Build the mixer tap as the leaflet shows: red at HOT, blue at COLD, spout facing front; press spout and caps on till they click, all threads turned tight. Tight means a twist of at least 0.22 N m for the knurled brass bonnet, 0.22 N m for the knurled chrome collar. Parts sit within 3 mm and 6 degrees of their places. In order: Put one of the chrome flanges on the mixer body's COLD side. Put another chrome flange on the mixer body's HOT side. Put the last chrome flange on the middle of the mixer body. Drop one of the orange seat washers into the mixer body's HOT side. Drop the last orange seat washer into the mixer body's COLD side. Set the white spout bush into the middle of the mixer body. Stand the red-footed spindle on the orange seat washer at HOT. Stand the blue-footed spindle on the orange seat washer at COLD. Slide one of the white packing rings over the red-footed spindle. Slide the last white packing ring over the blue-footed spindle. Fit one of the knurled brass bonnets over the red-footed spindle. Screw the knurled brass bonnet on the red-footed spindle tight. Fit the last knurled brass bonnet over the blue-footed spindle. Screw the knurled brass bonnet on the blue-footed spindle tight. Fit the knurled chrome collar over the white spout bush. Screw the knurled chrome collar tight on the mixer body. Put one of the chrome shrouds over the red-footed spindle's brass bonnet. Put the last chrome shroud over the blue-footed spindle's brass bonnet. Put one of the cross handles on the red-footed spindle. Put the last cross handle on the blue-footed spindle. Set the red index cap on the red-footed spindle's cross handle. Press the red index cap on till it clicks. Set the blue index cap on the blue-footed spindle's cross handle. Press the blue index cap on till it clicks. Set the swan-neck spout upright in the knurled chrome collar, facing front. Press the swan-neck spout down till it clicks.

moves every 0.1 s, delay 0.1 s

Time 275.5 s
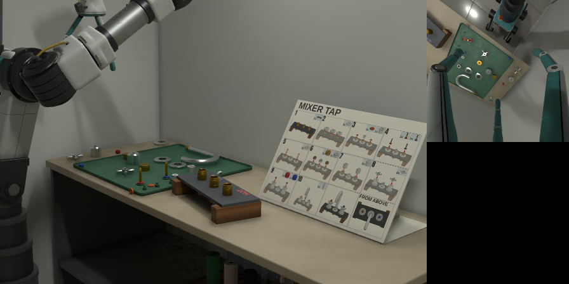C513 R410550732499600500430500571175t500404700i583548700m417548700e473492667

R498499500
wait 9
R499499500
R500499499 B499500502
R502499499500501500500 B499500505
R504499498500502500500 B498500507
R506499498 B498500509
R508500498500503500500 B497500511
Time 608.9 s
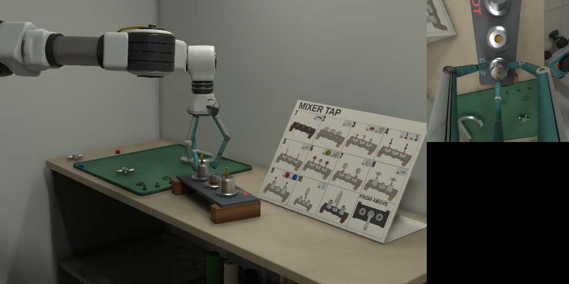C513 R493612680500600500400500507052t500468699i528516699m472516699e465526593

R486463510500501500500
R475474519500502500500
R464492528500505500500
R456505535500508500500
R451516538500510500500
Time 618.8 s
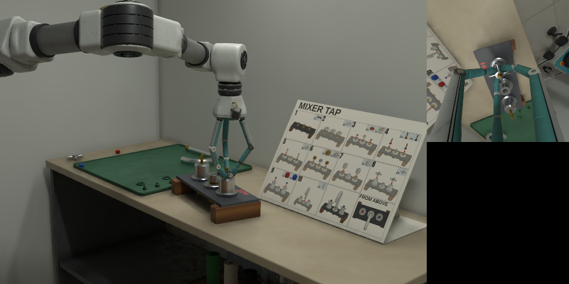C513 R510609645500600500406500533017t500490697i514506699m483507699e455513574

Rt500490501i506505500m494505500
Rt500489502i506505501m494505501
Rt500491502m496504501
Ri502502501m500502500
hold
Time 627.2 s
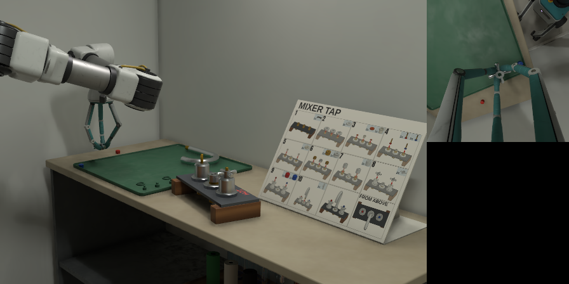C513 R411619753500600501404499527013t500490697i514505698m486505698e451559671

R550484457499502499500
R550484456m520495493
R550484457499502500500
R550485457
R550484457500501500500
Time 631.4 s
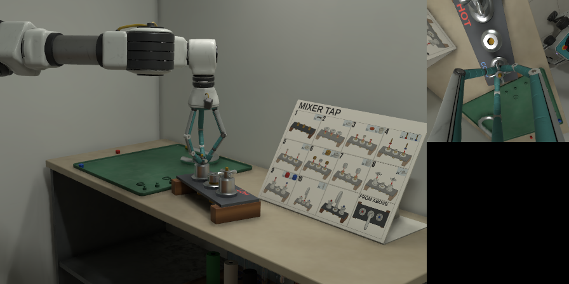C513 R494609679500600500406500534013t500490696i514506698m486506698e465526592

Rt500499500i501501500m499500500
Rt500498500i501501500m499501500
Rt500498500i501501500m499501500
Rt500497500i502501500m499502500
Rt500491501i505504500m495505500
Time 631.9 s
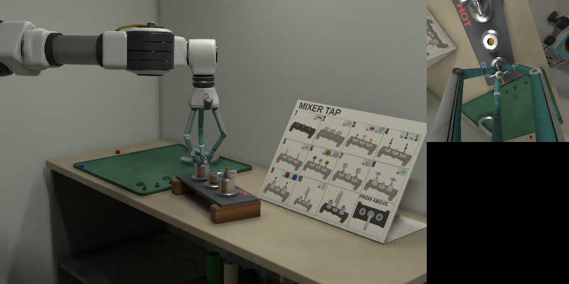C513 R494609679500600500406500534019t500488697i516507699m483507699e465526592

Rt500490502i505505500
Rt500492502
Rt500496502i502502501m499502501
Rt500498501
hold
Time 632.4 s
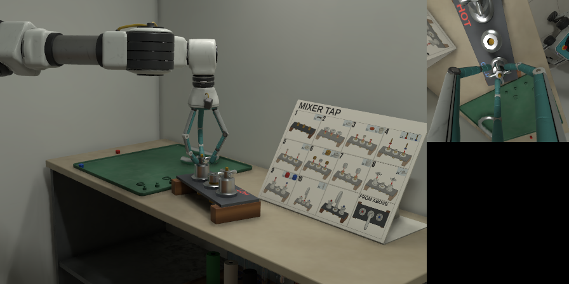C513 R494609679500600500406500534036t500476699i522512699m478512699e465526592

R498493500t500499500
R498483500
R496474503
R491469508
R482475518
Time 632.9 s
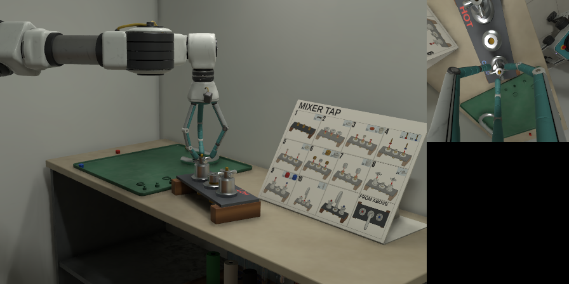C513 R493604680501600500406501534037t500475700i522512700m478512700e464525592

R472486530
R463499540
R458507546
R456511548
R456513548e506522544
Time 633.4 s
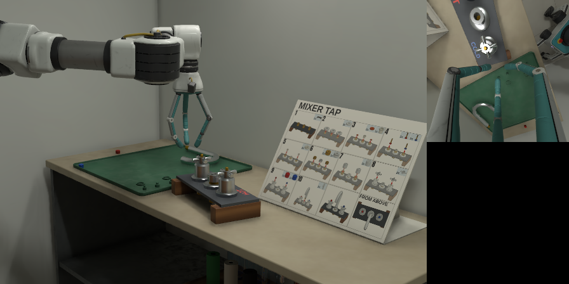C513 R481601694500600500406501534037t500475700i522512700m478512700e467531601

R456513548500499500500e504521545
R456513547e502521546
R456513547e499523547
R456514547e496524548
R460512544
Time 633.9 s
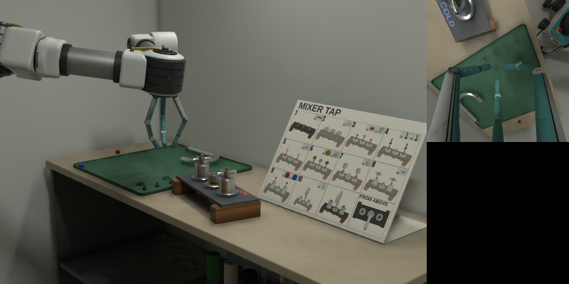C513 R463607714500600499406501534037t500475700i522512700m478512700e469541621

R465510537
R475507526
hold
R494500504
hold
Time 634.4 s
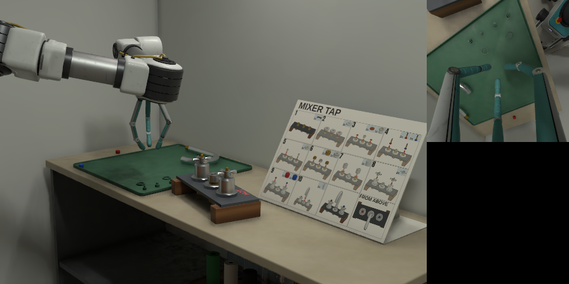C513 R452611727500600499406501534037t500475700i522512700m478512700e466548637

hold
hold
B501500500
B509496500
R499499500 B522488500
B534481499
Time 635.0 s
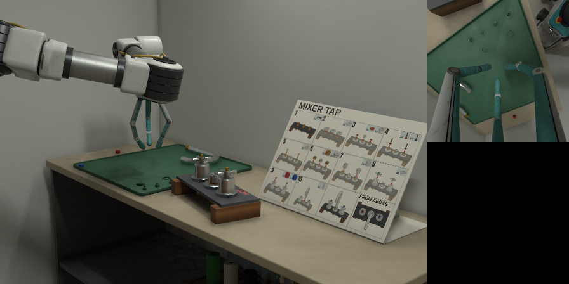C513 R453610728501600500406501534037t500475700i522512700m478512700e467548638

B539478499
B536480500
B525487500
hold
hold
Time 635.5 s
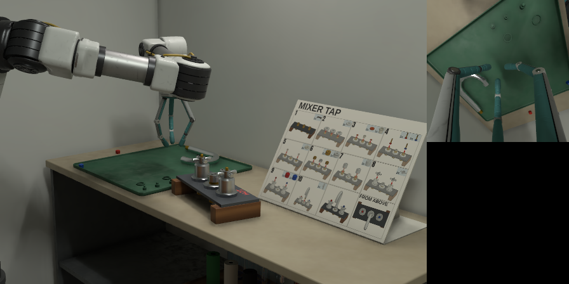C513 R470612740499600499406500534037t500475700i522512700m478512700e482548650

hold
hold
hold
hold
hold
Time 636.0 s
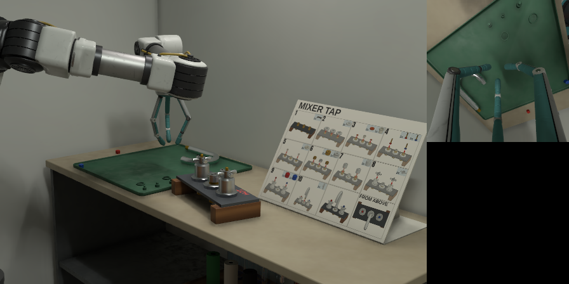C513 R467611741500600499406501534037t500475700i522512700m478512700e481548651

hold
hold
hold
hold
R489501510t500505500i496498500m504498500
R480504521t500511497i486493496m513492496
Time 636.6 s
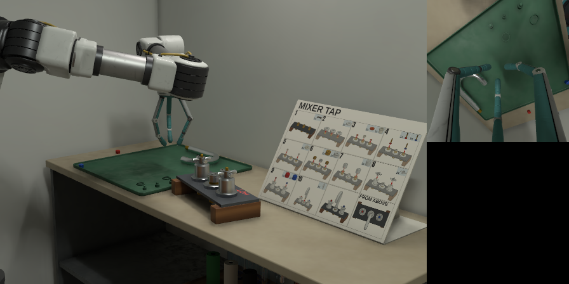C513 R468611740500600500406500534037t500475700i522512700m478512700e482548650

R468507534t500502500i498499500m502499500
R461508542t500508498i490495497m510494497
R457509546t500497502i505503502m496503502
R456510547
R456511547
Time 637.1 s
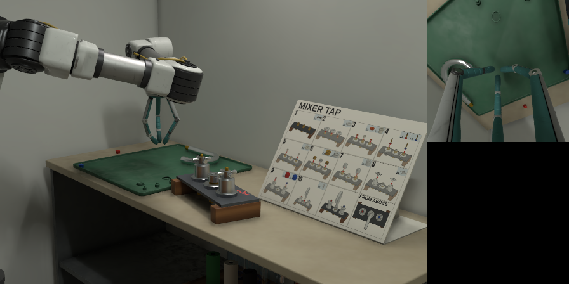C513 R456614753500600499406500534015t500485698i512507698m488507698e477553665

R456510547
R456510547501499499500
R456510547
R457510547e466503546
R456510547
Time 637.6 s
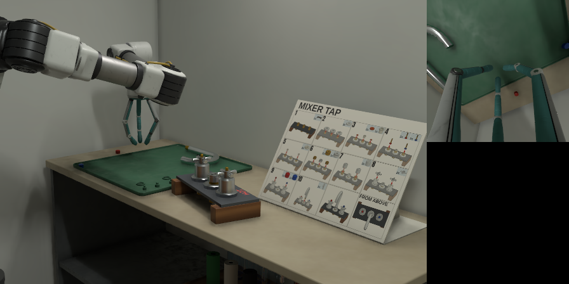C513 R440619772500600499406500534027t500480700i518510700m483510700e464558687

R457510547
R457510546
R463508540
R470506532
R481503519
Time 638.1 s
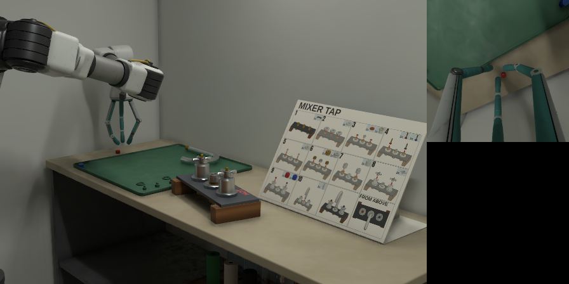C513 R423623792500600499406501533027t500480700i518510700m483510700e447558706

hold
R497499502
hold
R499499499
hold
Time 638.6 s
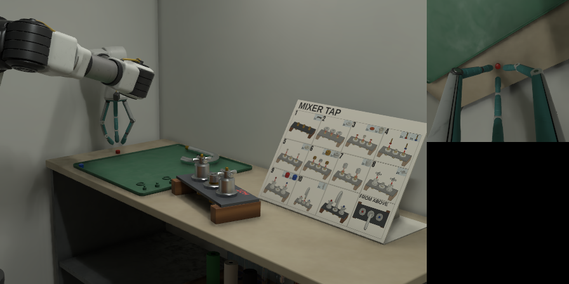C513 R417625798500600500406501533027t500480700i518510700m483510700e442558710

R499504498
R499514497
R500522496
R499524497
R499518498
hold
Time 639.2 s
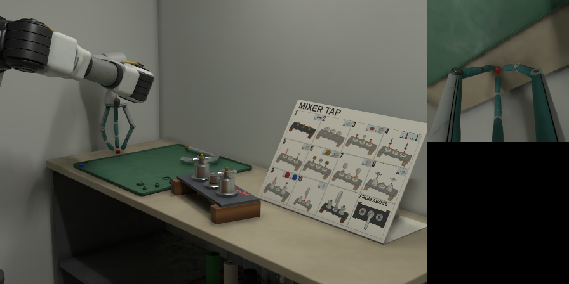C513 R417631798500600500406500533027t500480700i518510700m483510700e442561709

hold
R499500499
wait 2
Rt500506500i496497500m504497500
hold
Rt500506500i495497500m504497500
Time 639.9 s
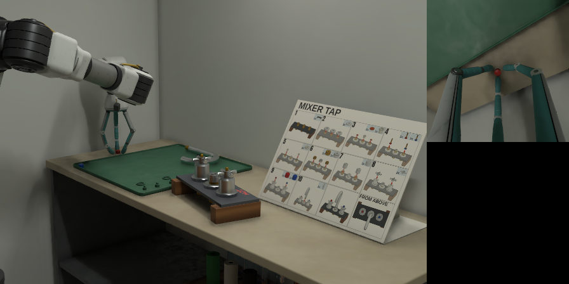C513 R417634798500600500406500533026t500481700i517510700m483510700e441562709

Rt500504500i495498500m505497500
Rt500502500i499500500m501499500
Rt500506498i494497498m507496498
Rt500510496i490494495m511494495
Ri490494496
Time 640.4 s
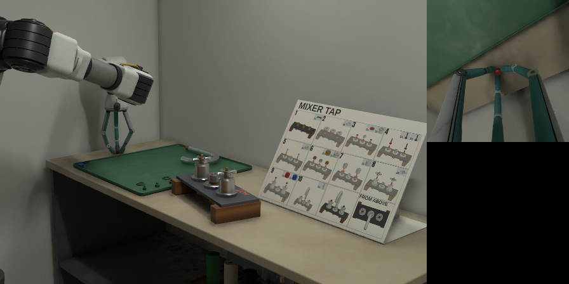C513 R417634798500600500406500533014t500487700i512507700m488507700e442562709

R499493498t500507498
R501481496
R507472486
R516471470
R526476455500499500500e544495463
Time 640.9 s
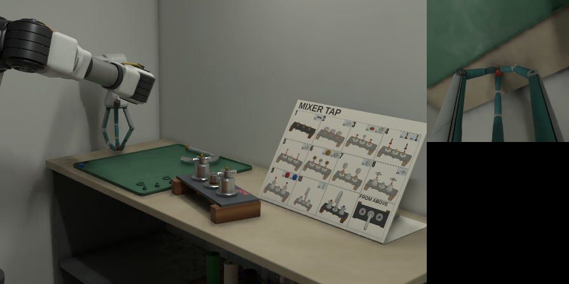C513 R417630796501600500406501533011t500489699i511506699m489507699e443561708

R533480444
R536482440500498501500
R535483438499497501500
R536483438499497500500
R535483438499497500500
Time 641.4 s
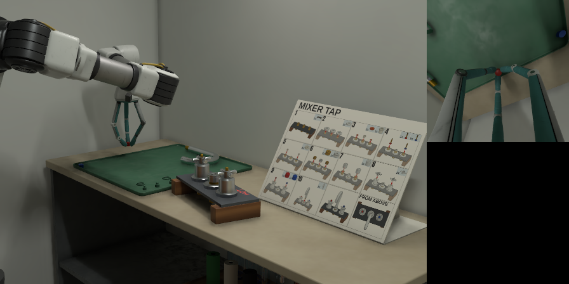C513 R431621775500600501405500531011t500489699i511506699m489507699e463559689

R536484438499497500500i490496497m509494497
R536483438499496500500
R536483438499496500500
R536483439499496500500
R535483438499496500500
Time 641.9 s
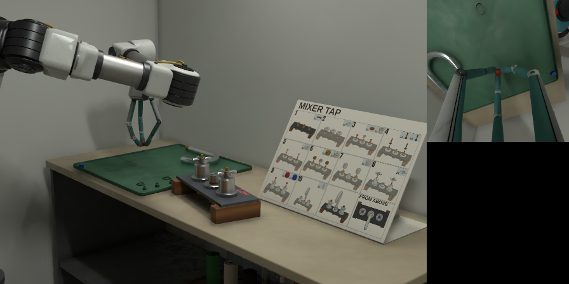C513 R446615749501600501404500526011t500490699i510507699m488506699e477554663

R536484438499496500500
R536483438499496500500m511495496
R536483438499496501500
R535483439499496500500
R536483439499496500500
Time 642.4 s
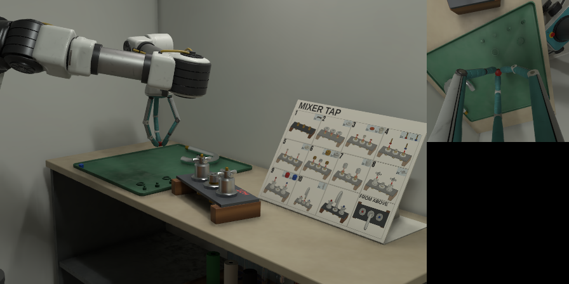C513 R462608723500600501402500521011t500490699i510507699m489507699e484543634

R535483438500496500500
R536482438500496500500
R535483438500496500500
R536483438499496500500e477459441
R536486438499496500500e473463444
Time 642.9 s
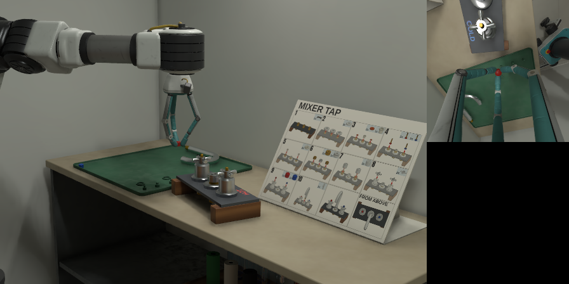C513 R477602697500600501401500515011t500490699i510507699m489507699e480525605

R537488438500497500500e470467447
R536492437500497500500
R537494437500497500500
R537497437
R537497437500498500500
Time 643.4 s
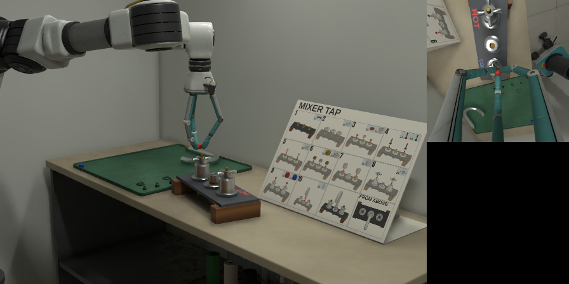C513 R493598672500600501400500510011t500490699i510507699m489507699e467511584

R534497441500498499500
R529497448
R520498462e487496487
R511498479
R504499492499500500500
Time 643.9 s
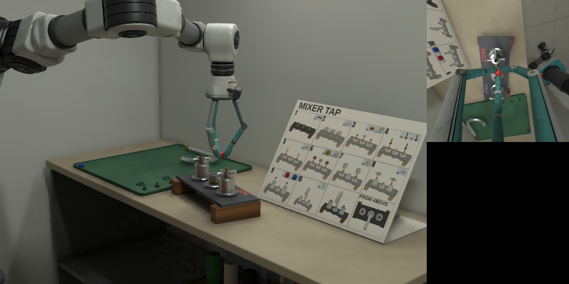C513 R507597648500600501400500507011t500490699i510507699m489507699e457503573

hold
hold
hold
hold
hold
R498498501
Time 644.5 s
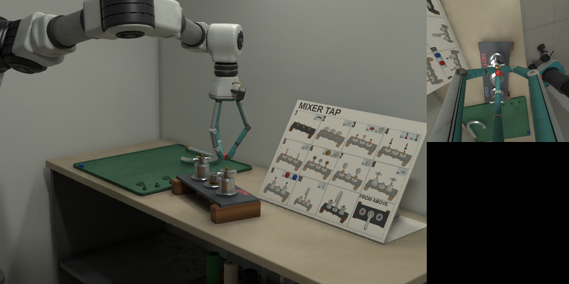C513 R508597646500600500400500507011t500490699i510507699m489507699e456503572

R498498502
hold
R499499501
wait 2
R502506499
R505513499
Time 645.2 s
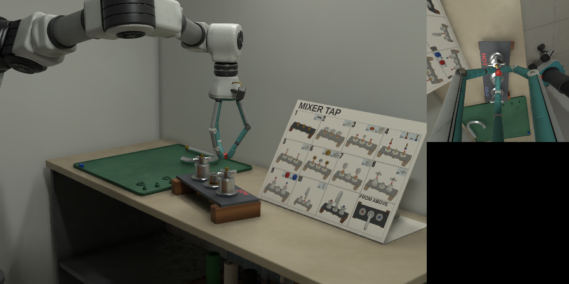C513 R508597647500600500400500507011t500490699i510507699m489507699e456504572

R505516499
R503513499
R500509500
R499508500
R498507500
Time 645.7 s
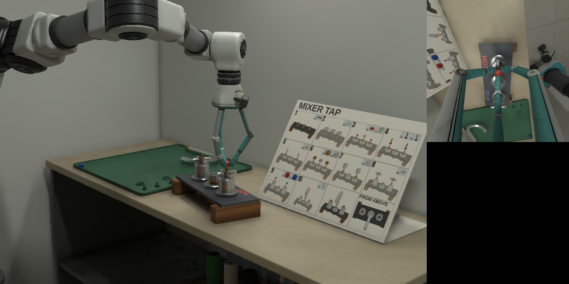C513 R510602646500600500400500507011t500490699i510507699m489507699e458504573

R499505500
hold
hold
hold
Rt500504498i493496497m509496497
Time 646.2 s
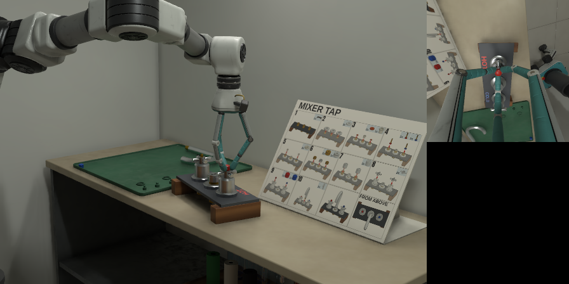C513 R510605646500600500400500507011t500490699i510507699m489507699e458505574

Rt500501499i497499499m503499499
Rt500499500i501500500m499500500
Rt500499500i501501500m499500500
Rt500498500i501501500m498501500
Rt500498500i502501500m498501500
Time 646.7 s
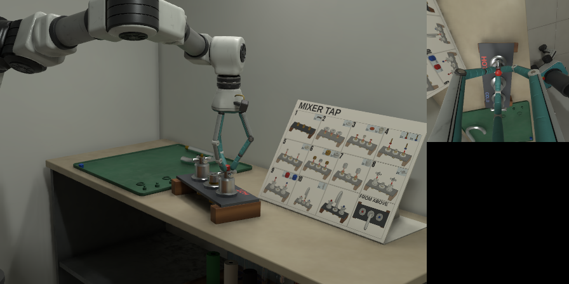C513 R510605646500600500400500507014t500488699i512508699m487508699e458505574

Rt500493500i505503500m495503500
Ri504502500m497502500
Rm498501500
Ri501500500
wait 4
R498498500
R498491500
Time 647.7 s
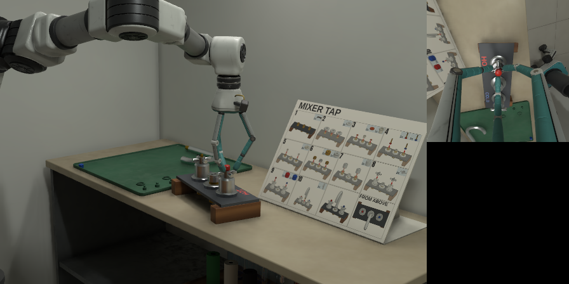C513 R510605646500600500400500507026t500481699i517510699m483510699e458505574

R497484500
R498484500
hold
hold
hold
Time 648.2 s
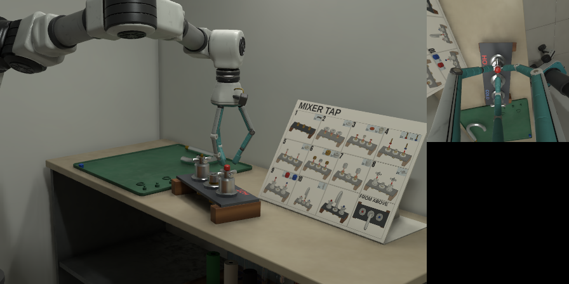C513 R509601646500600500400500507026t500481699i517510699m483510699e457504573

Rt500501500i498499500m502499500
Rt500504500i497498500m504497500
Ri497498500
Rt500503500i497498500m504498500
Rt500503500i497498500m504498500
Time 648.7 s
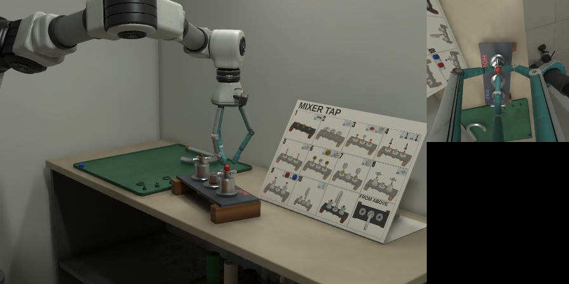C513 R509601646500600500400500507019t500484699i514508699m486508699e457504573

Rt500503500i497498500m504498500
Rt500503500i497498500m504498500
Rt500503500i497498500m504498500
Rt500503500i497498500m504498500
Rt500503500i497498500m504497500
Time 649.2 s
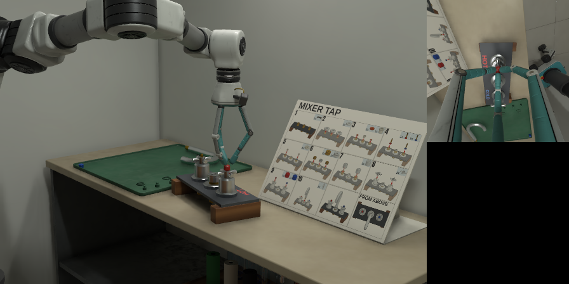C513 R509601646500600500400500507007t500489699i509505699m493504699e457504573

Rt500503500i496498500m504497500
Rt500503500
Rt500504501i496498500
Ri496498500
Rt500505500i496498500
R498501500t500505498i493496497m508496497
R498504500t500506498i492496497m508495497
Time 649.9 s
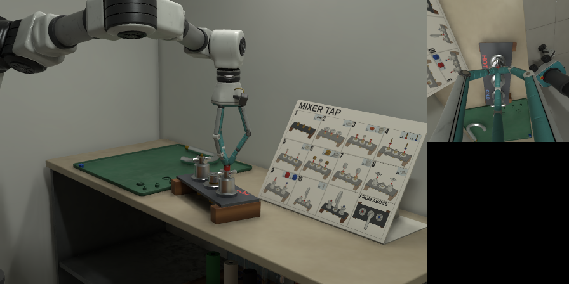C513 R509601646500600500400500507000t500494700i506503701m495503700e457504573

R498509500t500506498
R499512499i493496497
R499517499m509495497
R500521499t500508497i490494496m511493496
R499521499i489494496m512493496
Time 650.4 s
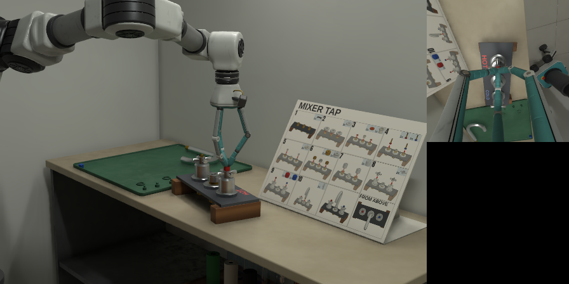C513 R509602646501600501400501507000t500494700i506503699m496503699e458504573

R500520499t500508497
R500513500m512493497
R500506500
R500499500e500503499
R500493499
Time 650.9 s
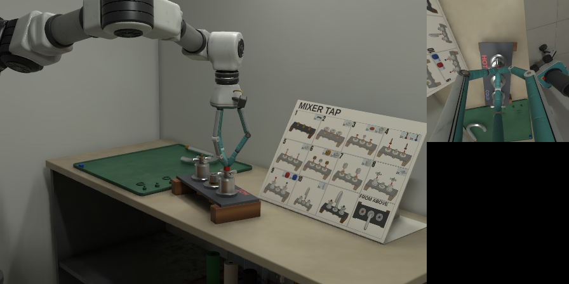C513 R509602646501600501400501507000t500494699i506503699m496502698e458504574

R499493499
Rt500508497i489493495m511493495
R497495501t500510496i487493494m513492494
Rt500511496i486492494m514491493
Rt500512496i484491494m515491493
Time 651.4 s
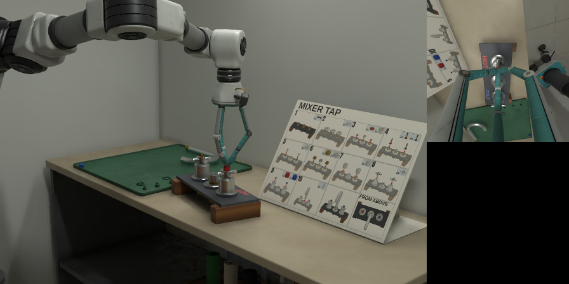C513 R510600646500600500400500507000t500495699i505503700m496503700e457504573

Rt500513495i483491493m517490492
R495495505t500510496i486492494m514491493
R489490514t500500498i496498497m503498497
R478488527500499500500t500490500i508504499m491505499
R468491541500497500500t500487500i512507500m488508500
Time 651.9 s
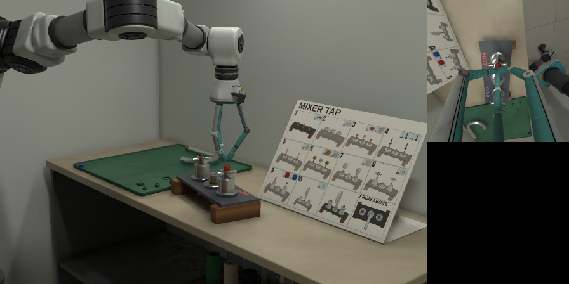C513 R508598649500600500400500507000t500493699i505502699m495502699e457504573

R459497550500495500500
R455501555500493500500
R453503555500491500500i501501500e525520526
R452504555500489500500m500499500
R452505553501488500500
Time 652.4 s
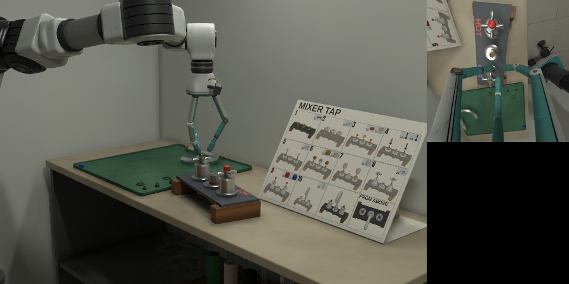C513 R491598669501600500400501498025t500481699i517509700m484510700e465508581

R450509552500488501500
R450512551501487501500
R449514550500487501500
R449515549501486500500
R447515548500486500500
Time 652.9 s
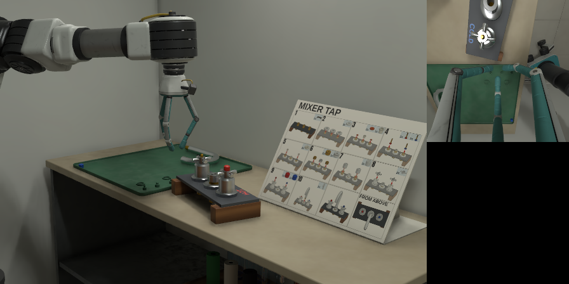C513 R471603691500600500402500480024t500481699i516509700m484509700e477520598

R447515547500486500500
R446514546500486500500
R445515545501486500500e506541562
R444514544501487500500e502538562
R444514543501487500500e497536563
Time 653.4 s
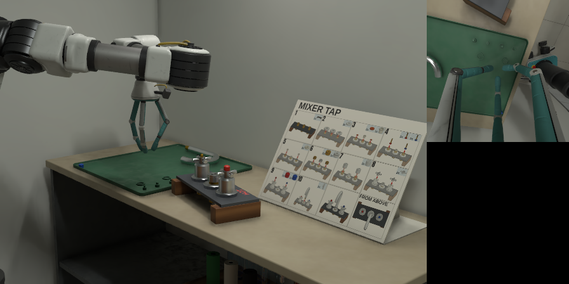C513 R452609709500600500407500463024t500481699i516509700m484509700e483538624

R443514542500487500500e492535565
R443515541500487500500
R442514541500488500500
R441515540501489500500
R441514539501490500500
